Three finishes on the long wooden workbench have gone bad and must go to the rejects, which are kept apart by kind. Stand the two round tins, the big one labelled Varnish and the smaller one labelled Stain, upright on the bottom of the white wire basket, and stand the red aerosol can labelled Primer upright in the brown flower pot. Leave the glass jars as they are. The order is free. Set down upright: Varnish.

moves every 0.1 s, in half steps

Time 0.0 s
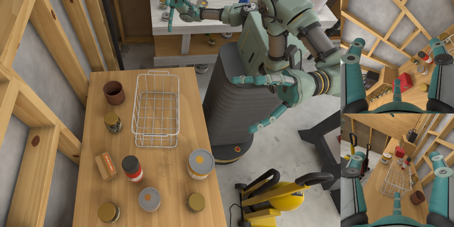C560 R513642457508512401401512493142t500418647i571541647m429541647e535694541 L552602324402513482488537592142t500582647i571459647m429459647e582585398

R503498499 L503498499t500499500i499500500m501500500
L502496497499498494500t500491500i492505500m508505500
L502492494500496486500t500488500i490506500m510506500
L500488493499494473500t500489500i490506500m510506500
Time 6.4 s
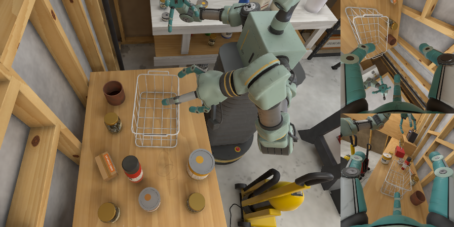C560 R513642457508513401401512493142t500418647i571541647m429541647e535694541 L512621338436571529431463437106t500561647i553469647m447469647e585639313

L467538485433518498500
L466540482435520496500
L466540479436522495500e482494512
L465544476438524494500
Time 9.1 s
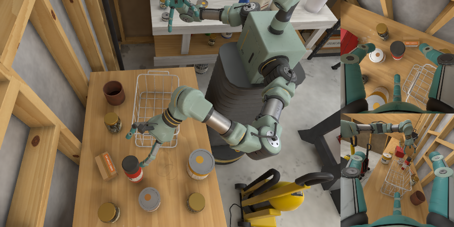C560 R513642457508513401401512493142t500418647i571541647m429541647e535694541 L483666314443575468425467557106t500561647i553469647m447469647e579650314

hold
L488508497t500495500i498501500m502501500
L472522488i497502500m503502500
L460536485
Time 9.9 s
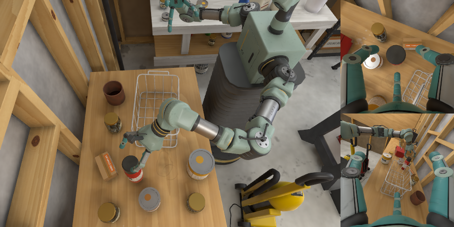C560 R513642457508513401401512493142t500418647i571541647m429541647e535694541 L475677311443576468424468557090t500554647i546474647m454474647e574655315

L501558498t500503500i503498500m497498500
L500558500
L499558502
L501548503t500501500
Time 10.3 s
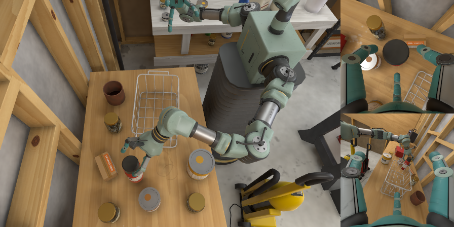C560 R513642457508513401401512493142t500418647i571541647m429541647e535694541 L474689310443576468424467557095t500556647i548472647m452472647e575661314

L502536501m499500500
L503518499
hold
hold
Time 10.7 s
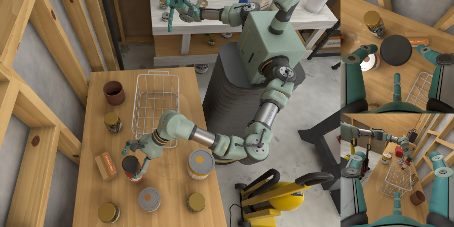C560 R513642457508513401401512493142t500418647i571541647m429541647e535694541 L474694310443575468425467557096t500556647i548472647m451472647e576664314

L502496504
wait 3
Lt500479500i483510500
Lt500483504i488507503
Lt500478501i481511498
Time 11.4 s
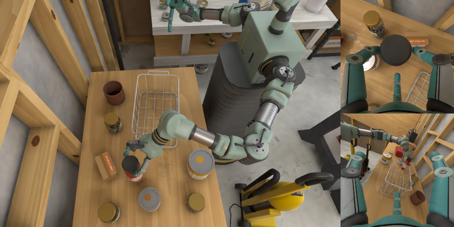C560 R513642457508513401401512493142t500418647i571541647m429541647e535694541 L474694310443575468425467557080t500542648i539477648m451472647e575664314

Lt500478499i481511496
Lt500473495i481512496
Li484514497
Li485518497
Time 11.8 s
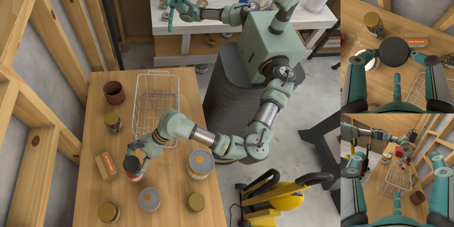C560 R513642457508512401401512493142t500418647i571541647m429541647e535694541 L474693310442575468425467557074t500533650i536471648m451472647e575664314

Lt500482495i485521496
Li484522495
hold
hold
L504482498501502498500
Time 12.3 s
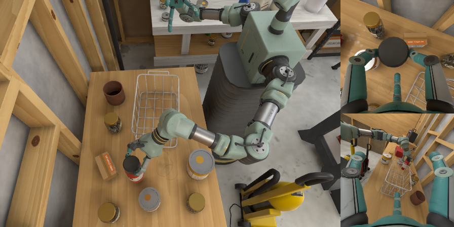C560 R513642457508512401401512493142t500418647i571541647m429541647e535694541 L474693311442575468425467557074t500532650i537471648m451472647e575664314

L504458498501504498500
L503424499500506500500
L502396504499508502500
L504378508499510502500
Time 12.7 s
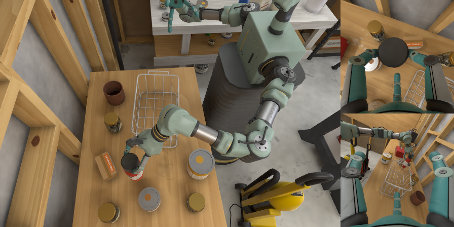C560 R513642456508513401401512493142t500418647i571541647m429541647e535694541 L474683310442576470427467559074t500532650i536471648m451472647e575658314

L503372514499512502500
L496374527499516502500
L489384544500518500500
L481396562500520500500
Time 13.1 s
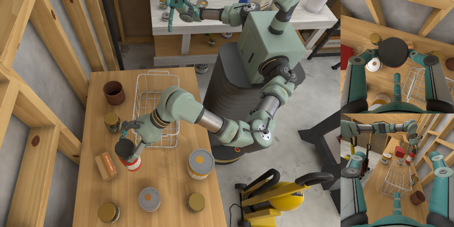C560 R513642457508513401401512493142t500418647i571541647m429541647e535694541 L473661314439576476433467566074t500532650i536471648m451472647e572647319

L476410581500520500500
L472426595497522501500
L469440605497522501500
L469452609499524502500
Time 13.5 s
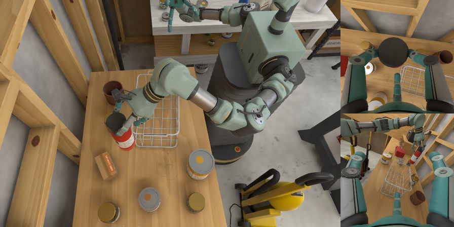C560 R513642457508513401401512493142t500418647i571541647m429541647e535694541 L466646333437576485443468576074t500532650i536471648m451472647e565638328

L468460611501524503500
L465472612501524503500
L464482613499524502500
L463492615500524500500e448500569
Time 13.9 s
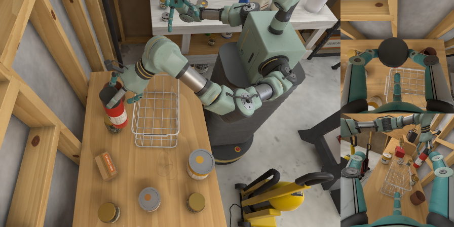C560 R513642457508513401401512493142t500418647i571541647m429541647e535694541 L460642351435576494455467583074t500532650i536471648m451472647e557634338

L465502614500524500500
L466514613500524500500
L466522610499524502500
L467532608501524503500
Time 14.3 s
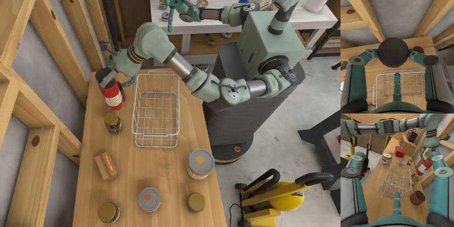C560 R513642457508512401401512493142t500418647i571541647m429541647e535694541 L452645372435576504468468589074t500532650i536471648m451472647e549635349

L468540604501524503500
L469546602501524503500
L469548598499522502500
L471546592500520500500
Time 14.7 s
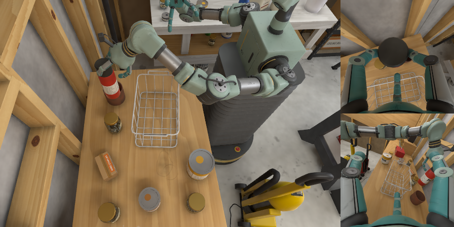C560 R513642457508512401401512493142t500418647i571541647m429541647e535694541 L445654392436576514482467593074t500532650i536471648m451472647e542640358

L475542582500518500500
L480534571502516501500
L485528558501514503500
L491520542501510503500
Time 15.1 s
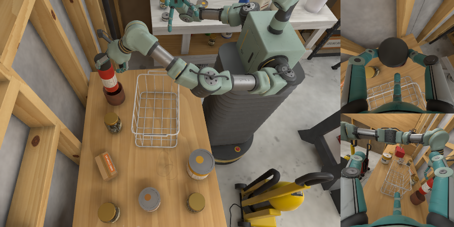C560 R513642457508512401401512493142t500418647i571541647m429541647e535694541 L440662406438576521492467594074t500532650i536471648m451472647e538644368

L497514529499508502500
L500506514
hold
L506496499502500501500
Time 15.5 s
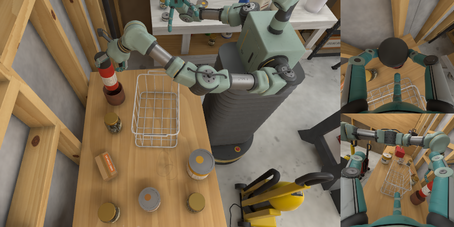C560 R513642457508512401401512493142t500418647i571541647m429541647e535694541 L439664410439576523495468595074t500532650i536471648m451472647e537645371

hold
hold
hold
L506494499
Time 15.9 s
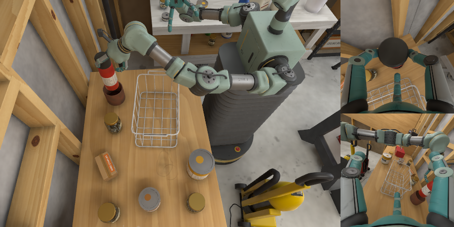C560 R513642457508512401401512493142t500418647i571541647m429541647e535694541 L439664410439575523495467594074t500532650i536471648m451472647e537645371

L507494497
L508492496
hold
L507494497
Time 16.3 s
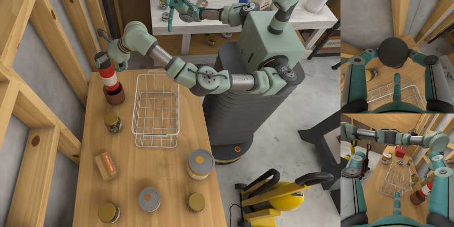C560 R513642457508512401401512493142t500418647i571541647m429541647e535694541 L439664410439575523495467594074t500532650i536471648m451472647e537645370

hold
hold
L507514505
L508534510
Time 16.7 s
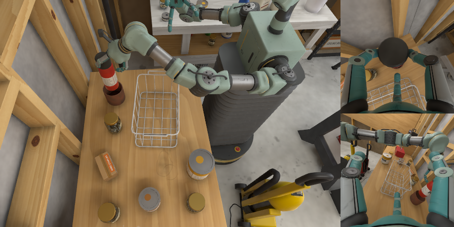C560 R513642457508512401401512493142t500418647i571541647m429541647e535694541 L440666411439575523495467594074t500532650i536471648m451472647e537646370

L507556507e491550492
L506564502
L504570498
L504568498
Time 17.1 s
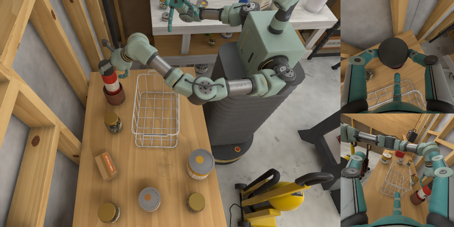C560 R513642457508512401401512493142t500418647i571541647m429541647e535694541 L440677411439575523495467594074t500532650i536471648m451472647e536655366

L506562499
L506554499
L506542499
L506532499
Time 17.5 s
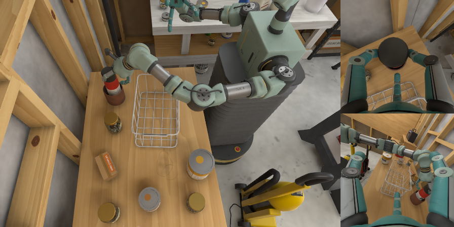C560 R513642457508512401401512493142t500418647i571541647m429541647e535694541 L440689411439575523495467594074t500532650i536471648m451472647e536662364

L506524499
L506520499
hold
L504502498
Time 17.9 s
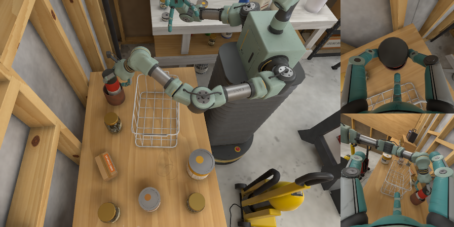C560 R513642457508512401401512493142t500418647i571541647m429541647e535694541 L440692412438575523495467594074t500532650i537471648m451472647e536665363

hold
L501502498
hold
L501504498t500487497i485513497
Lt500496499i496506500
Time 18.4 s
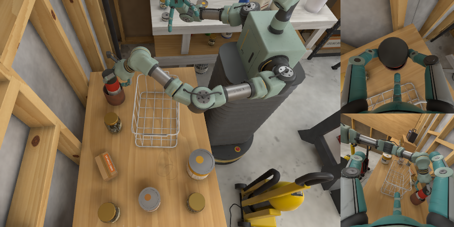C560 R513642457508512401401512493142t500418647i571541647m429541647e535694541 L440692412438575523496467594074t500532650i537471648m451472647e536665363

Lt500501500i501500500m499500500
Lt500502500i502499500m498499500
Lt500503500i503499500m496498500
Lt500504499i503498500m495497500
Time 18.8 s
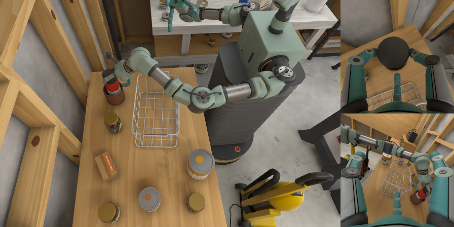C560 R513642457508512401401512493142t500418647i571541647m429541647e535694541 L440693411438575523495467594079t500535650i539470648m450472647e536666363

Lt500516497i510498499m490494500
Lt500528495i517496498m484490500
Lt500523497i515497499m486491500
Lt500511499i508500499m493496500
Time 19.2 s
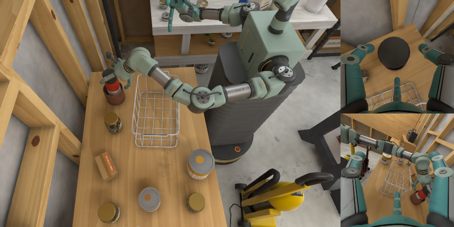C560 R513642457508512401401512493142t500418647i571541647m429541647e535694541 L440693411438575523495467594116t500560646i553467647m434462647e536666363

Lt500501500i501502499m501500499
Li497504499m504503499
Lt500499500m505503500
Lm505503500
Lm506503500
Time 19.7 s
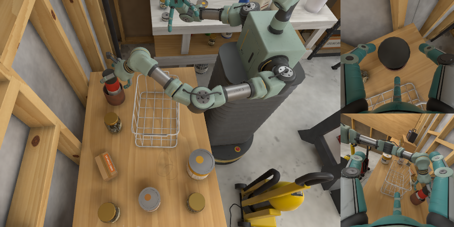C560 R513642457508512401401512493142t500418647i571541647m429541647e535694541 L440693411438575523495467594111t500561647i552470646m440465647e536666363

Lm506503500
Lm506503500
Lm506504500
hold
Lm503502500
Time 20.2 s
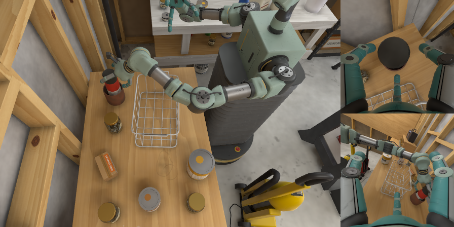C560 R513642457508512401401512493142t500418647i571541647m429541647e535694541 L440693411438575523495467594106t500560647i552470646m446469647e536666363

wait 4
L507494497
L517476497498500499500
L529452493497498501500
L542426485494498498500
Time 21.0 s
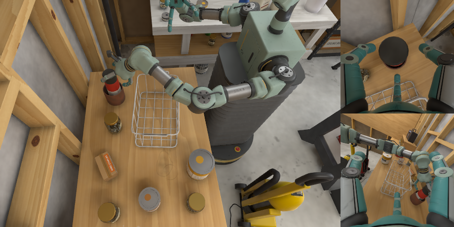C560 R513642457508512401401512493142t500418647i571541647m429541647e535694541 L442690411438576522495468595104t500560647i552470646m448470647e537663362

L549414468491496499500
L543422437489494498500
L530444407488494497500
L515470386487494494500
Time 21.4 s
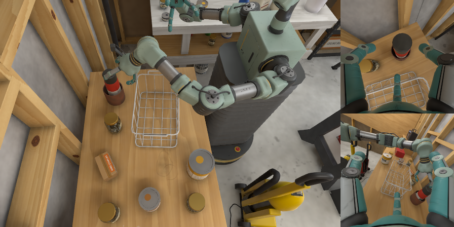C560 R514642457508512401401512493142t500418647i571541647m429541647e535694541 L449676401439577515491474596104t500560647i552470646m448470647e541653354

L506484378487494494500
L500490376486494495500e518492471
L500492376486492495500
L501494377488492497500
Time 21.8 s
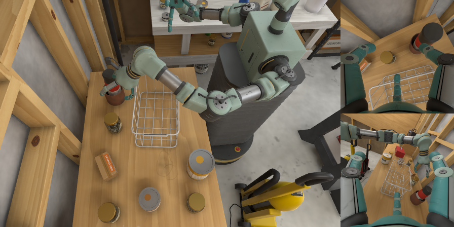C560 R513642457508512401401512493142t500418647i571541647m429541647e535694541 L449674378441580507487483598104t500560647i552470646m448470647e545650347

L506496378485492497500
L511500377485494497500
L518504379485494497500
L528508381486492495500
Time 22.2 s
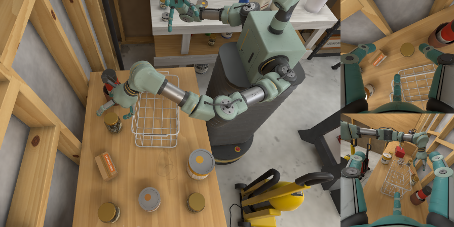C560 R513642457508512401401512493142t500418647i571541647m429541647e535694541 L450675355443582497483492598104t500560647i552470646m448470647e550649340

L535514386486492495500
L544520390485492497500
L553526394485494497500
L562532399485494497500
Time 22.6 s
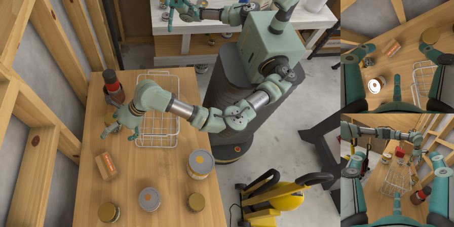C560 R513642457508512401401512493142t500418647i571541647m429541647e535694541 L456678336445582488478500598104t500560647i552470646m448470647e557650330

L568536404486492495500
L572538409486492495500
L574540413486492495500
L576540414486494495500e560532451
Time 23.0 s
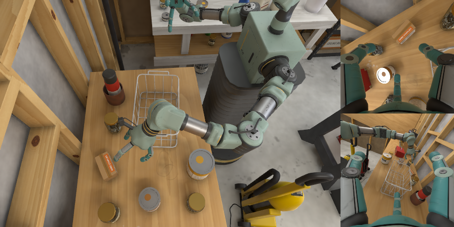C560 R513642457508512401401512493142t500418647i571541647m429541647e535694541 L470686315448582477473510596104t500560647i552470646m448470647e569654319

L578542415486494495500
L578542415486494495500
L575540415488494497500
L570544415489494495500
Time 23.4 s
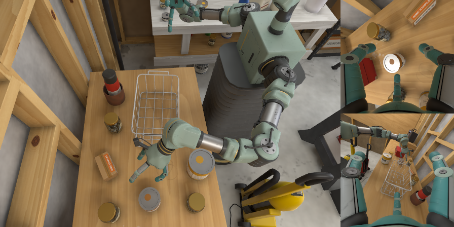C560 R513642457508513401401512493142t500418647i571541647m429541647e535694541 L484694299451581468470519594104t500560647i552470646m448470647e582660310

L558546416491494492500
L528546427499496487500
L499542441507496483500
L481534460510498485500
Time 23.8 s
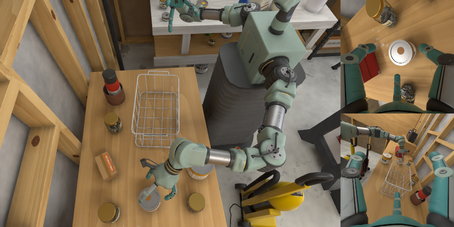C560 R514642456508513401401512493142t500418647i571541647m429541647e535694541 L491703284458584465469523592104t500560647i552470646m448470647e586663308

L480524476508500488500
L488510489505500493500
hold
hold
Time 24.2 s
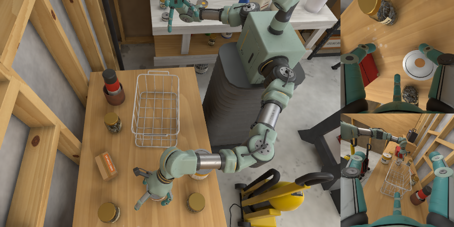C560 R513642456508513401401512493142t500418647i571541647m429541647e535694541 L488707281463588469470521593104t500560647i552470646m448470647e579663311

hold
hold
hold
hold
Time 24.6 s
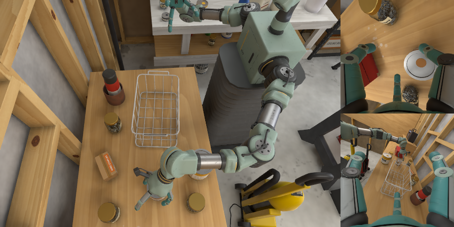C560 R513642456508513401401512493142t500418647i571541647m429541647e535694541 L488707281463587469470521593104t500560647i552470646m448470647e579663311

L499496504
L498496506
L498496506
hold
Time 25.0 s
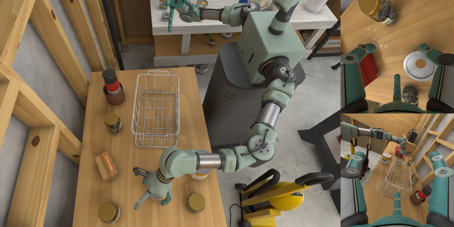C560 R513642456508513401401512493142t500418647i571541647m429541647e535694541 L487707281463587469470521593104t500560647i552470646m448470647e579663312

hold
L504496505t500501500i501499500m499499500
L514496519500502500500t500509500i508495500m492495500
L526494532500504500500t500510500i509495500m491495500
